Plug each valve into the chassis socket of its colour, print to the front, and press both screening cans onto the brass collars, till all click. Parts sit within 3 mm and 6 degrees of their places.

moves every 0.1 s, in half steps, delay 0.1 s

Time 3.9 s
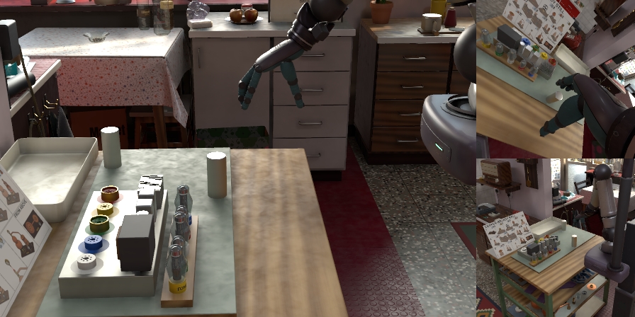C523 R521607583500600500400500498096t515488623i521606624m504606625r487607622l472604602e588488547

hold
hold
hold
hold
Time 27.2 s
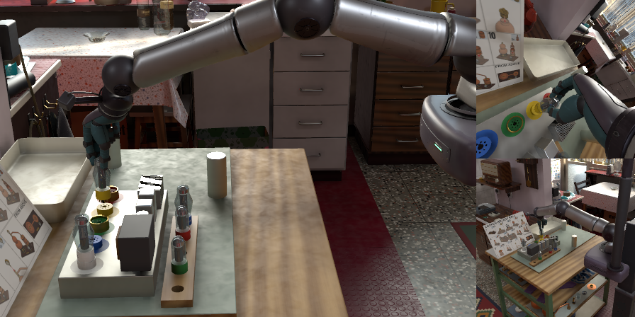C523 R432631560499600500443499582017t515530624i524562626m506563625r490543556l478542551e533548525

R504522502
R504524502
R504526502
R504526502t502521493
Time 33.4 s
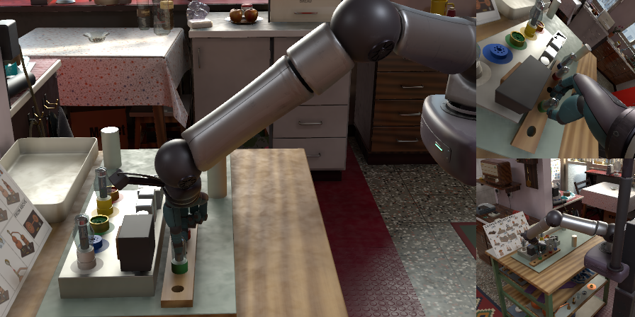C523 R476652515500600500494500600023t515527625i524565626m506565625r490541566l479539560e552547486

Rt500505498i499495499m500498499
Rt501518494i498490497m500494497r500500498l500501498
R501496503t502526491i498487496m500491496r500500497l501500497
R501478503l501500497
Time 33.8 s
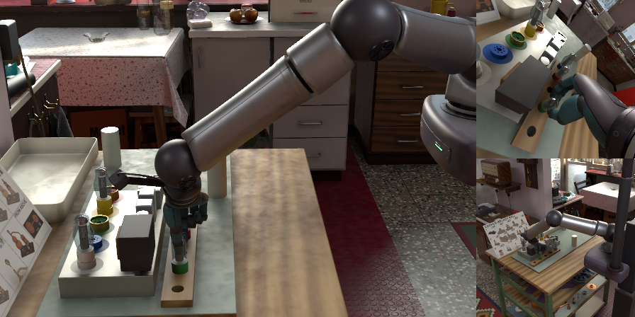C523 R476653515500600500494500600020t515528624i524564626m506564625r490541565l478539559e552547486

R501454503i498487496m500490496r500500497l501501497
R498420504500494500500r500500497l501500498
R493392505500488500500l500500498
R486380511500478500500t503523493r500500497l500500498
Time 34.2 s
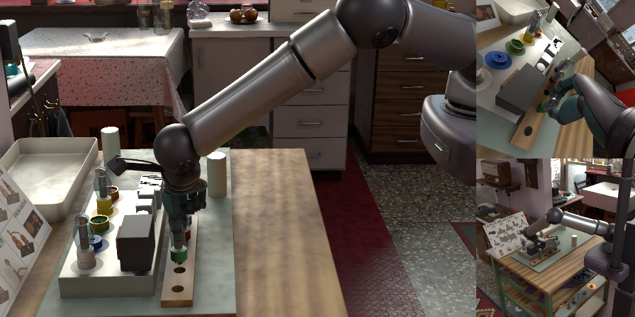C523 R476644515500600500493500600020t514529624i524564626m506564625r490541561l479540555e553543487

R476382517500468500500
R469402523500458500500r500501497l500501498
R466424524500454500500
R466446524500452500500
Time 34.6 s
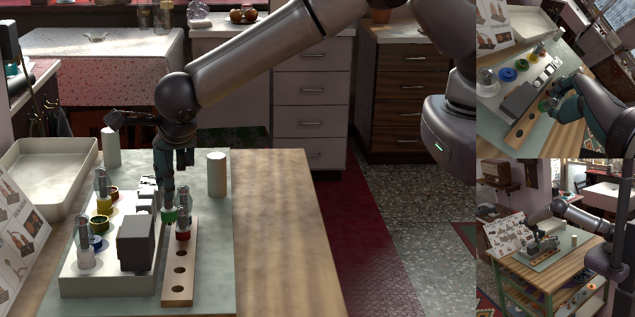C523 R471625518500600500473500596020t514529624i524564626m506564625r491541558l479540553e558529490

R466458524500452500500t504523492r499501499l500501499
R465468525500452500500
R465476525499454502500
R465482525499454502500r500501499l500501499
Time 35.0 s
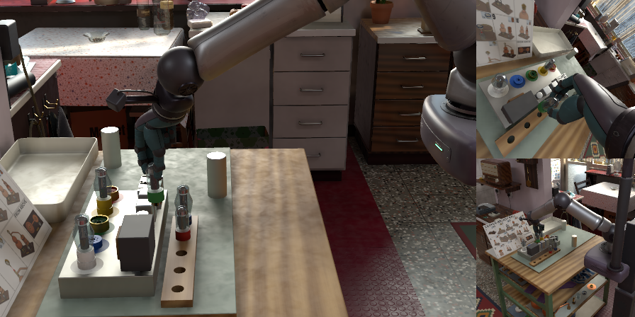C523 R465618522501600500446500584020t515529624i524564626m506564625r490542557l478541552e559522496

R466486524499452502500
R468490524500452500500
R466492524500452500500
R465494525499452502500
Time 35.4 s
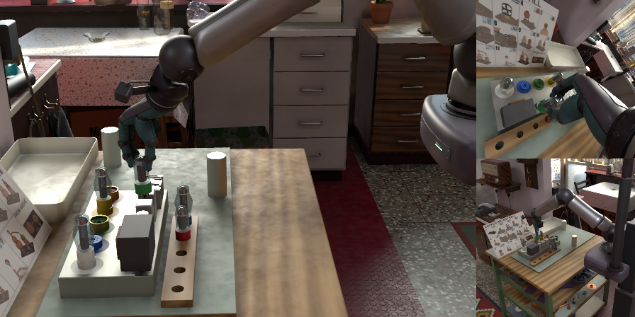C523 R458616526501600500422501563020t515529624i524564626m506564625r490543556l478542551e556517507

R465496525499452502500
R465500525499452502500t504524491i498485495m499489495
R466502524500452500500t504527489i498484494m499487494
R466502524499454502500t504529489i497483494m499486494
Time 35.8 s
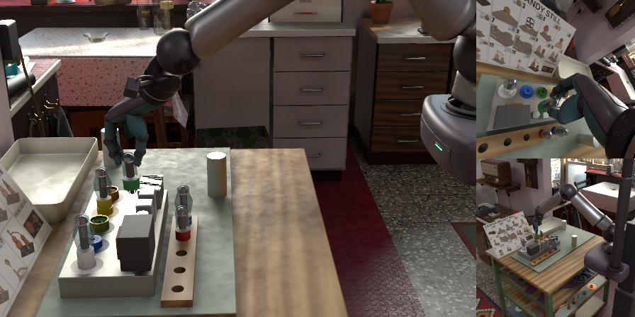C523 R451616530501600501407501538019t516529624i525564626m506563625r490543556l478542551e552515520

R468502524499454502500t504531487i496482493m500485493
R468504524497452501500
R468506524498452499500t504532487
R466510524500452500500
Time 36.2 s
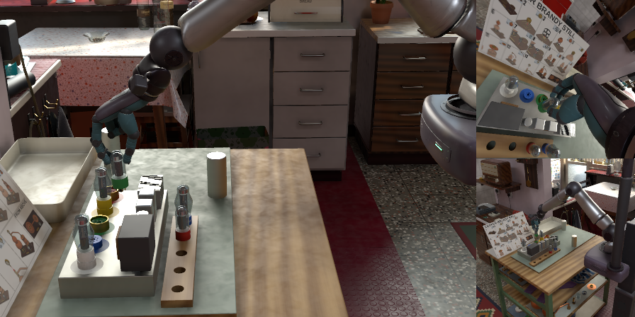C523 R446617533501600500401501514019t516529624i523564626m506563625r490543556l478542551e548515533

R466512524499452502500
R469514523499452502500
R468516524497452501500
R469522523497452501500
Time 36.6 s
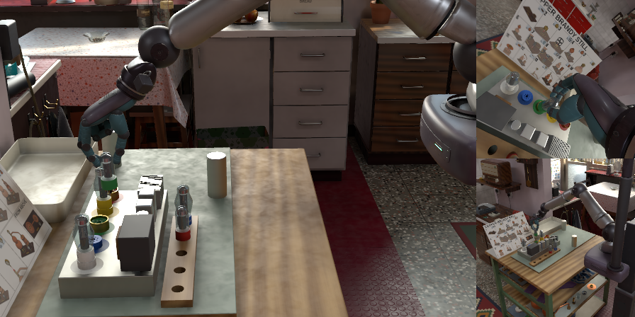C523 R440620537501600501401501485019t515529624i523564625m506563625r490543556l478542551e544523553

R469530523499452502500
R472540520499454502500t503529488i498483494m499487494
R478552518499456502500t503523492i499487496m499490496
R485558513500464500500t503526490i498485495m499489495
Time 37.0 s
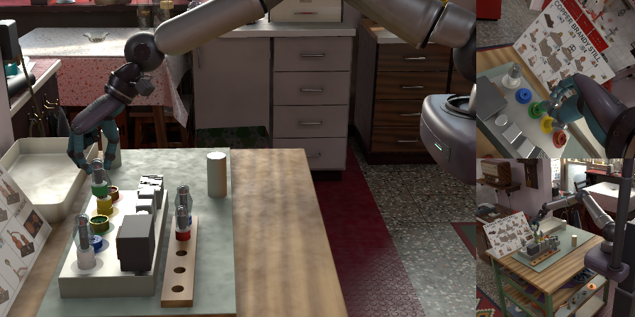C523 R434625541500600500409500458019t515529624i524564626m506563625r490543556l478542551e540537567

R493558510500474500500t503529488i497484494m500487494
R498540504500484500500t504532487i497482494m500486494
hold
R503504499499498502500
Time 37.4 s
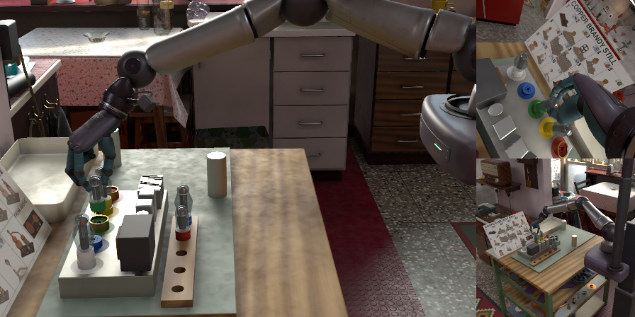C523 R433635542501600500417501444019t515530624i525564626m505563625r490543556l478542551e536552571

R503498499i496482493
hold
hold
hold
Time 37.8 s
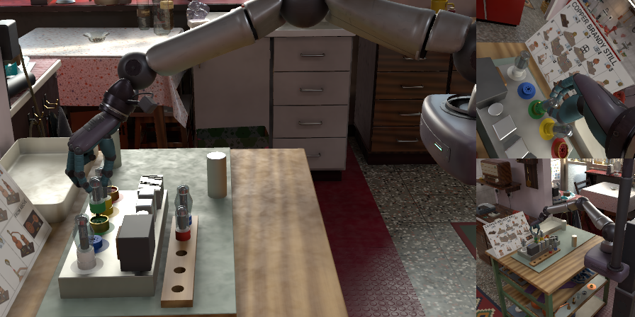C523 R433635542500600500417500444019t515529624i524564626m505563625r490543556l478542551e536552572

hold
R503498499
R504498497
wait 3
R501504503498502499500
R500510504496504498500
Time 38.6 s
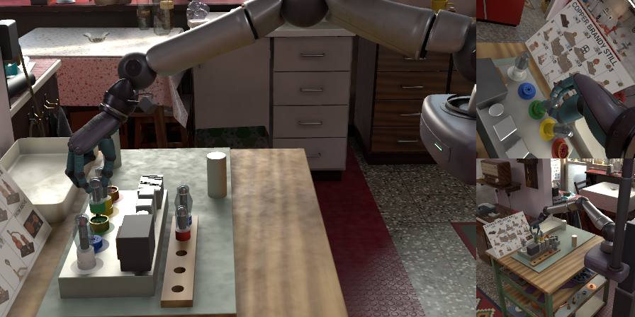C523 R433635542500600500417500445019t515529624i524564626m505563625r490543556l478542551e536552572

R500516504
R501518503496502498500
R502520501
R504522500
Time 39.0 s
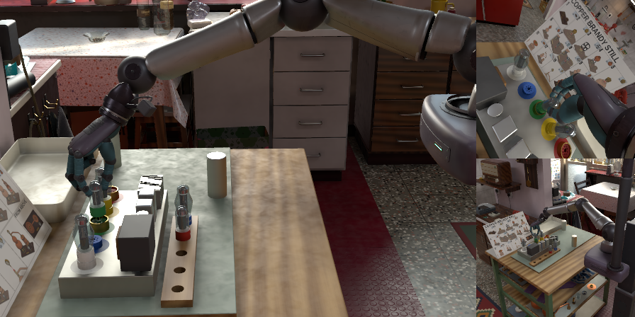C523 R433637542501600498416500446019t515529624i524564626m505563625r490543556l478542551e536554572

R504524500
R504526500
R504524500
R504524500
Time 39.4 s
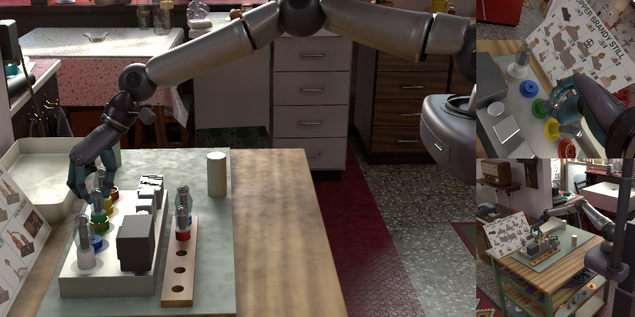C523 R433641543501600498416499446019t515529624i524564626m505563625r490543556l478542551e535557572

R507528499t503532487
R507532499
hold
hold
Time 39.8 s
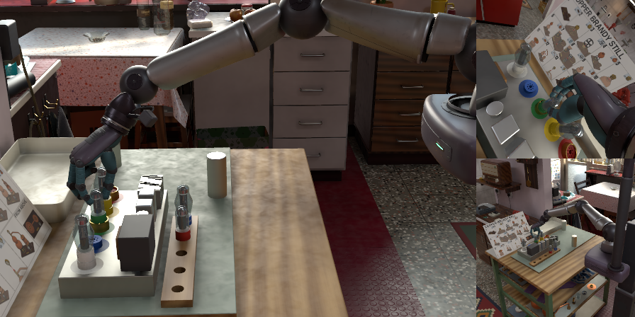C523 R433642543500600497416499446018t515529624i524563625m505562624r490543556l478542551e535558572

R505520498
R505508498
R504498497
R503490499
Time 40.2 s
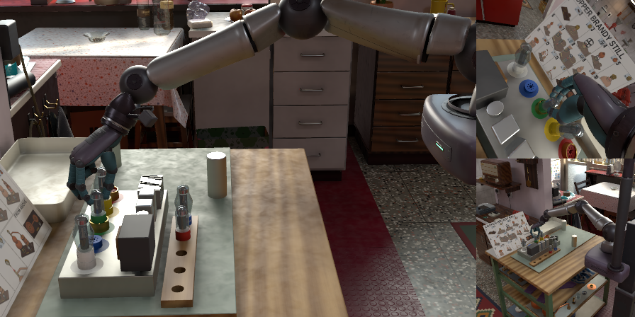C523 R433642543501600498416499446019t515529624i524563625m505562624r490543556l478542551e535558571

R503490499
R503490499
hold
hold
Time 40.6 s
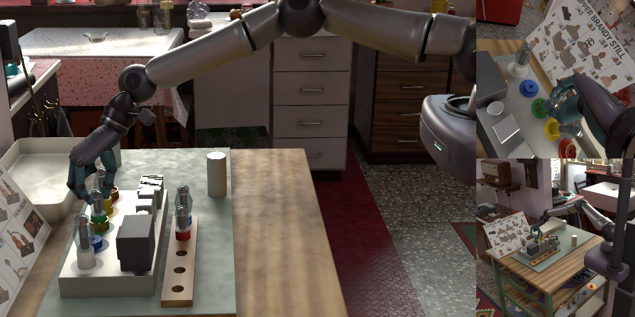C523 R433642543501600498416500446019t515529624i524563625m505563625r490543556l478542551e535557572

R503492499t502517495i499491497m500493497
Rt501500500i500499500m500499500
R503474499t500498500i500502500m500502500
R506454501500496500500t500496500i500504500m500504500
R521452508502484501500t500491500i500510500m500511500r500499502l500499501
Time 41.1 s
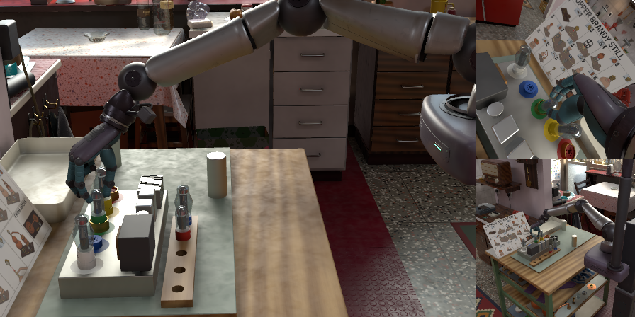C523 R433639542501600498416500446023t515526625i524565625m505564625r490543556l478542551e535556572

R537468516502470501500t500490500i500511500m501511500r500497503l501498504
R548482521500460500500t500493500m501508500r500498506l500499503
R551490523500454500500t500498500r500499504l501498505
R553494524500452500500r500500503l500500503e517522544
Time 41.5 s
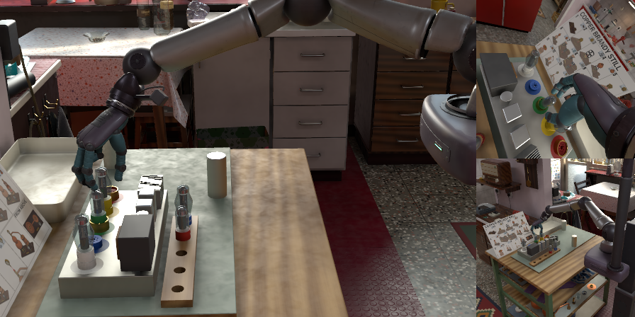C523 R438634545501600499427500432043t515517625i524576625m506575625r490540560l478541554e538552576

R553498524500452500500r500500502l500500503e515524538
R555500524500454500500r500500502l500500502
R555500524500454500500r500500502
R554500522500454500500r500500502
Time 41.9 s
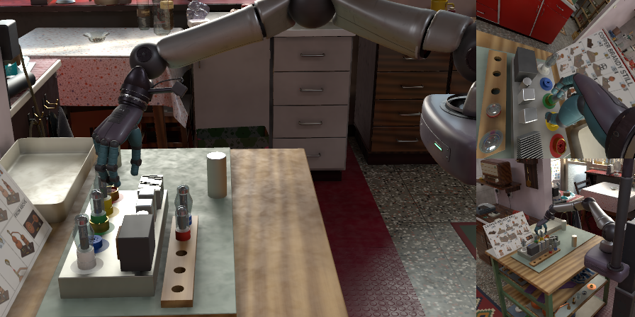C523 R448633550501600499452500412043t515517625i524576625m506576625r490540564l478540558e542555585

R554502522500454500500r500500502l500500501
R554502522500454500500r500500502
R553502524500452500500
R553502524500452500500l501499501
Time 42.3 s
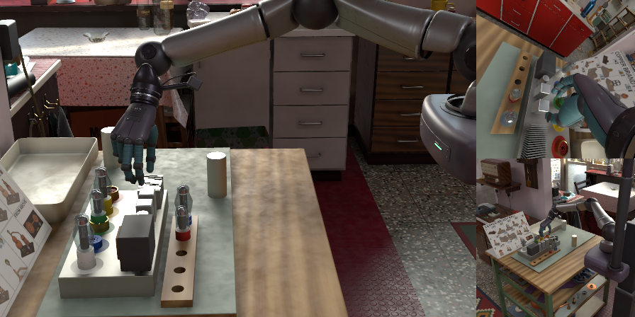C523 R457634554500600500478500402043t515517625i524576625m506576625r490540566l478540559e544557588

R554504522500454500500
R554506522500454500500
R554508522500454500500
R551510523500454500500
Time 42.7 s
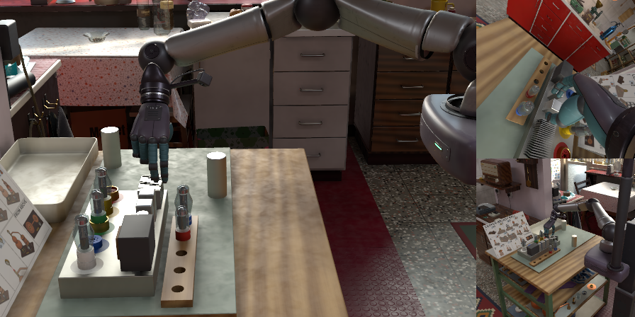C523 R466635558500600500506500400043t515517625i524576625m506576625r490540566l479539560e545558590

R548514521500454500500
R539522517500462500500
R530528512501472498500
R518524504501484498500
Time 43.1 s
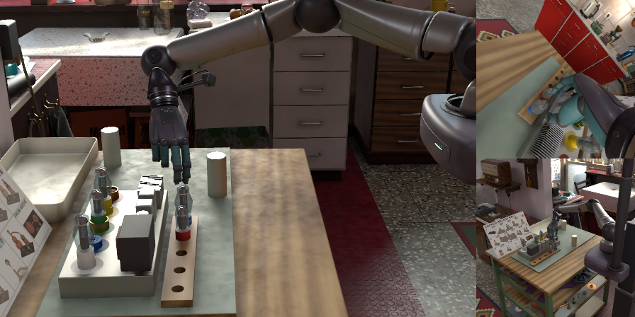C523 R473638561500600500528500404043t515517625i524576625m506576625r490540566l479539560e545559591

hold
hold
hold
hold
R501516503
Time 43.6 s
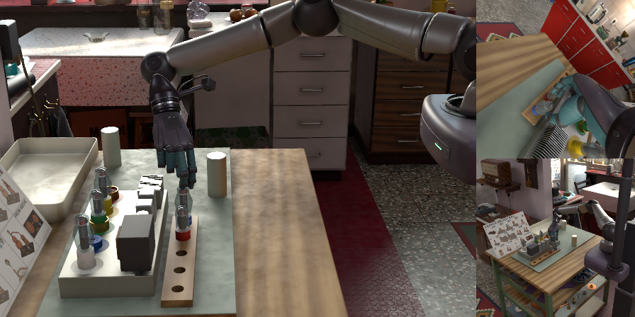C523 R474640561500600500533500406043t515517625i524576625m506576625r490540566l479539560e545561590

R501532503
R501538503
R502528501
R502516501
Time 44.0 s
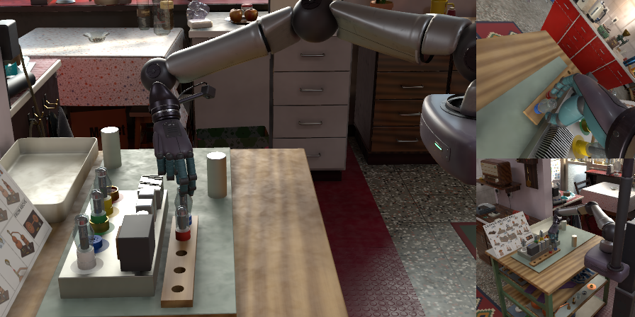C523 R474646561501600500533500406043t515517625i524576625m506576625r490540566l479539560e544564590

hold
hold
hold
R503500499t500507500i500494500m500495500
Rt500513500i500488500m500489500
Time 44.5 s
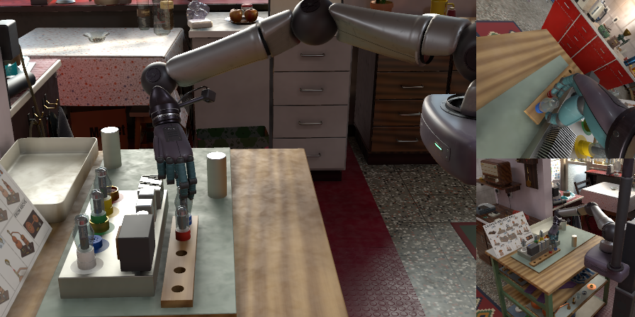C523 R474647562500600500533500406041t515519625i524575625m506575625r490540566l479539560e544565589

Rt500512500i500488500m500489500
Rt500502500i500497500m500498500
Rt500509498i499495499m500496499r500500499l500500499
Rt502521493i498490497m500491497r500500497l500500497
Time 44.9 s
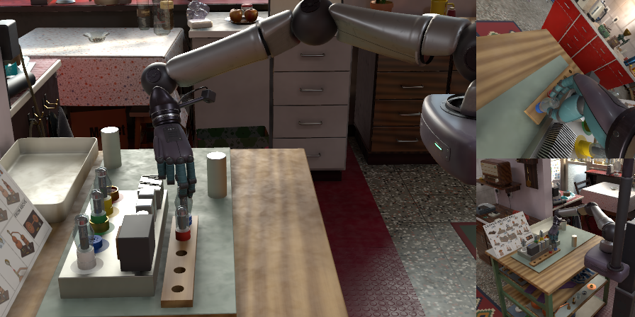C523 R474647562500600500533500406022t515529624i524566625m506566625r490540566l479539560e544565589

Rt503533486i498483494m499484493
R501496498i498484494r500500497l501500497
R501480498i497483494m499484493r500500497l501501497
R501458498r500500497
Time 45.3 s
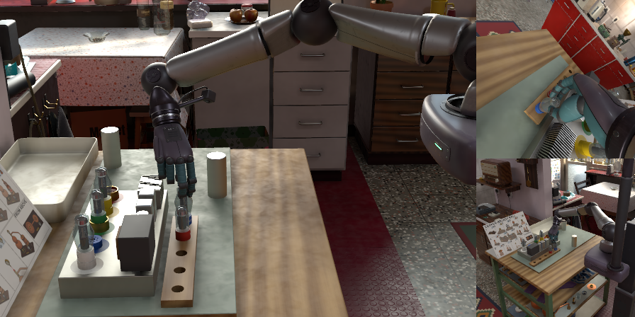C523 R474647561501600500533500405017t515533623i524564625m505565625r490540562l479539556e544565589

R499424497500504500500r500500497l500500498
R496398494500512500500r500500497l500500498e517444511
R490390488500524500500e522440513
R484396483500536500500
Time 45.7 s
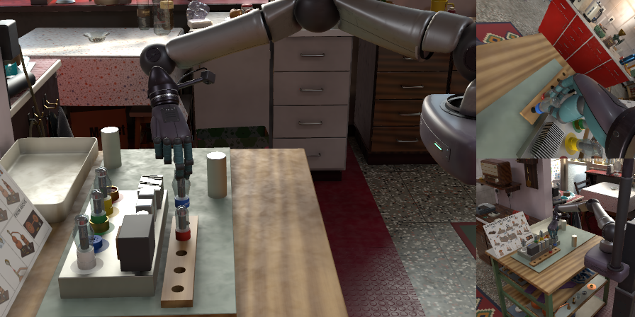C523 R473632561500600500527500404017t515533623i523564625m505565625r490540559l479540553e546555591

R481416480500542500500r500501498l500501498
R479436479500544500500
R480454477499546502500
R477466478499546502500m501483493r499501499l500501499
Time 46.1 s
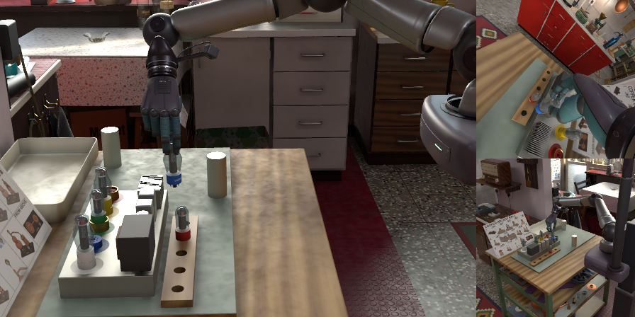C523 R469619557500600500501500400017t515533623i523564625m505565625r491541557l479541551e550546593

R479474479500546500500
R478478476500546500500
R478482476500546500500r500502500
R480486477499546502500
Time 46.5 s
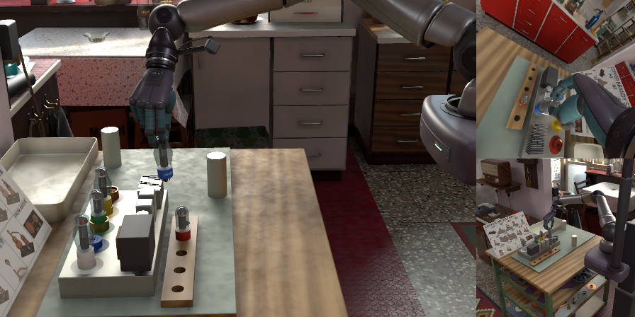C523 R465615553501600500473500404017t515533624i523564625m507565625r490542556l478542551e552540593

R479488479499546502500
R479492479499546502500t503528488r500501499
R479494479500546500500
R478496476502546501500
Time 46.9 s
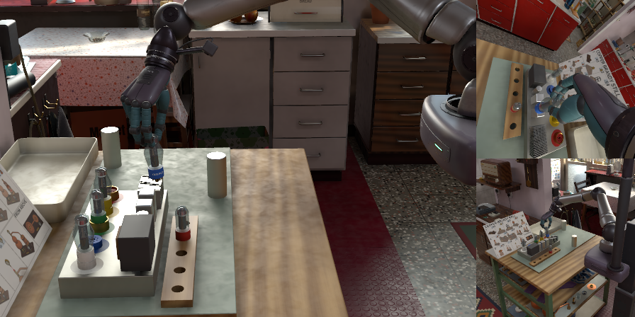C523 R461614550501600500448500415017t515532624i523564625m507565625r490543556l478542551e554534591

R477498478502546501500
R478500476501546503500
R479502479499546502500
R479502479499546502500t504527489i498484495
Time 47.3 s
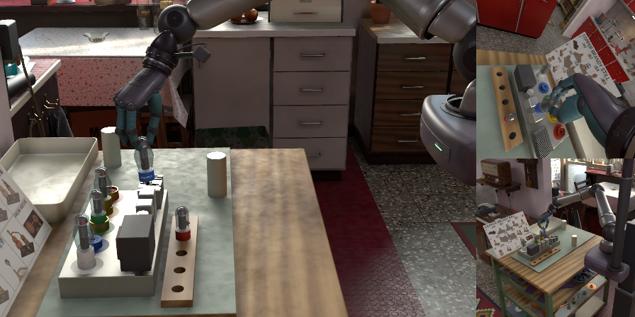C523 R457614546500600500428500430017t515532624i523564625m507565625r490543556l478542550e554529586

R479502479500546500500
R480504477500546500500
R478504476502546501500
R479506479502546501500t503525490i498486495m499485493
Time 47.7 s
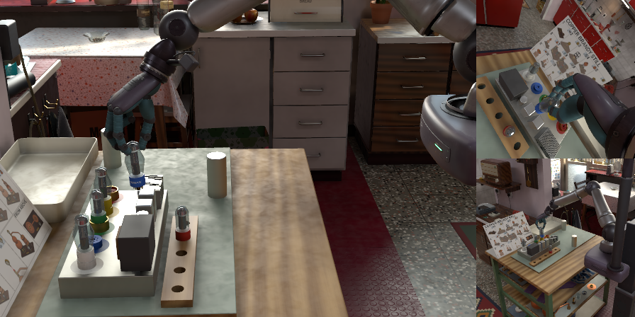C523 R453615542501600500412500453017t515532624i524563625m507565625r490543556l478542550e552523577

R479506479502546501500t503524490
R479506479500548500500t503523491i497487495m499486493
R477504478500548500500m499486494
R477504478502546501500t503525491
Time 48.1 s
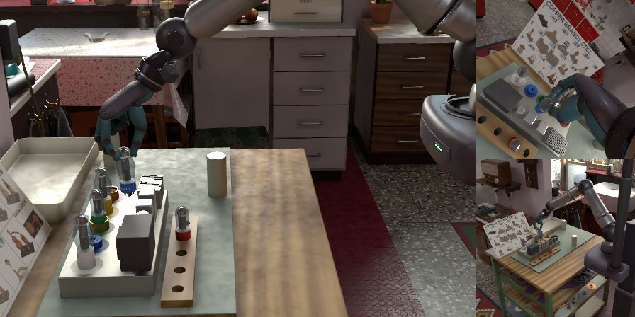C523 R448617538501600500401501483017t515531624i524563625m507565625r490543556l478542550e548517556

R477504478502546501500t504527489i498486495m499485493
R479506479502546501500t504529488i498485495
R478506481500546500500
R478506481501546503500m499484493
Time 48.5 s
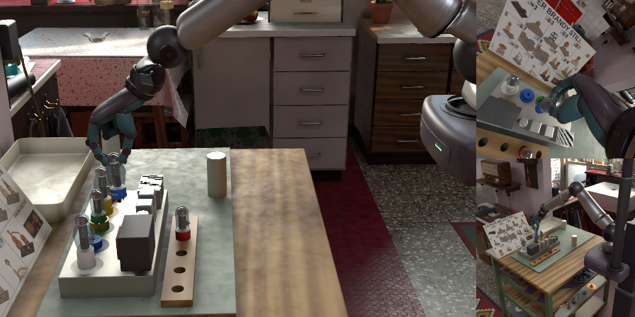C523 R445618535501600500400501507017t515532624i524563625m507565625r490543556l478542550e546517541

R478508481502546501500
R479510479502546501500
R479510479500546500500
R480512481500546500500t504528489i497486495
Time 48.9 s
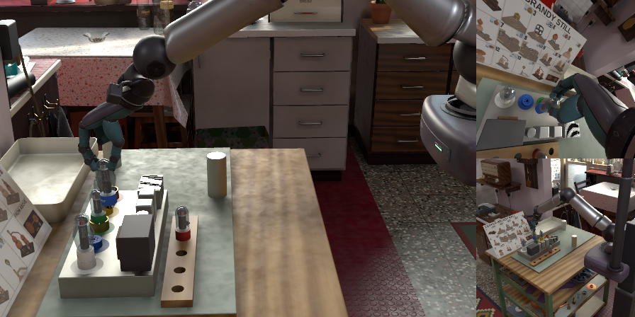C523 R440620530501600500407501537017t515532624i524563625m507565625r490543556l478542550e544525521

R480512481502546501500
R480516481502546501500
R480520481501546503500
R482524482499546502500
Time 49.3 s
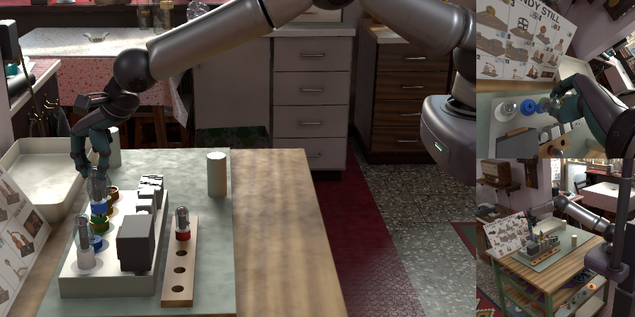C523 R436623527500600500421500561017t515531624i524563625m506565625r490543556l478542550e541536511

R486532487500538500500
R491536491500530500500
R497528496
hold
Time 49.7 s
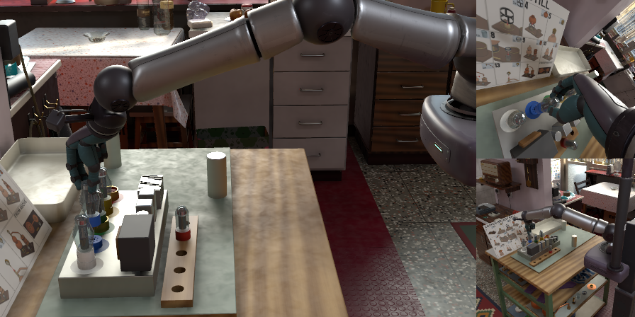C523 R434629525500600500434500575017t515531624i524563625m506564625r490543556l478542550e539546509

hold
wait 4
R502498505
hold
Rt504527489m499485493
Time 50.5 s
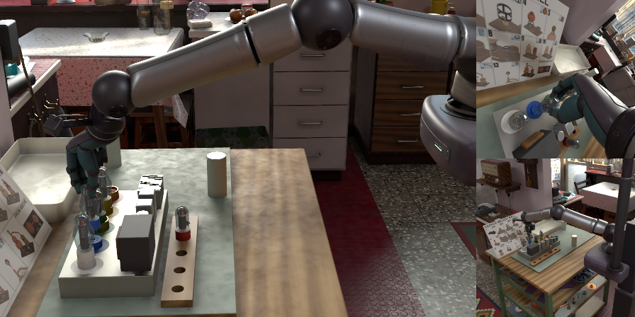C523 R434630525500600500435500576017t515531624i524563625m506564625r490543556l478542550e538548509

hold
hold
R504504502501506503500
R504510502503510504500
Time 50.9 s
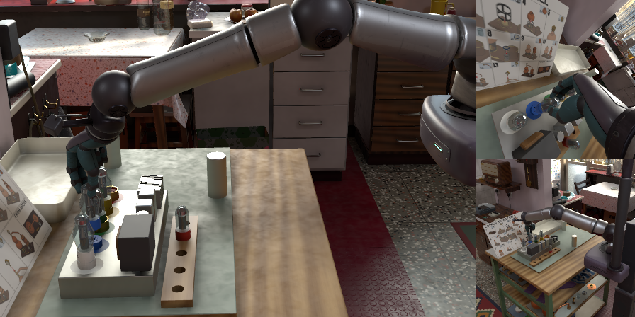C523 R433630525500600500435500576017t515531624i524563625m506564625r490543556l478542550e538548508

R504514500501510503500
R503516499
R502520501
R503524504
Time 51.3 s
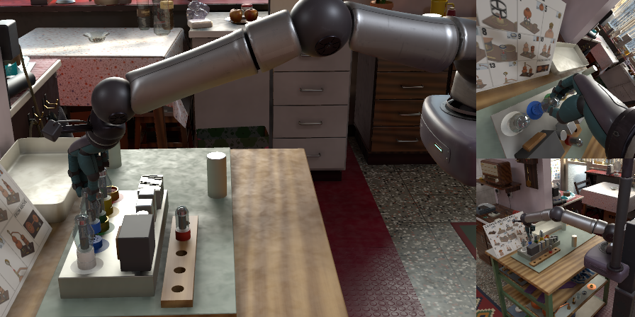C523 R434632525499600501439499579017t515531624i524563625m506564625r490543556l478542550e538551508

R503524504
R505526503
R505524503
R507528504t504529489i498485495m500484493
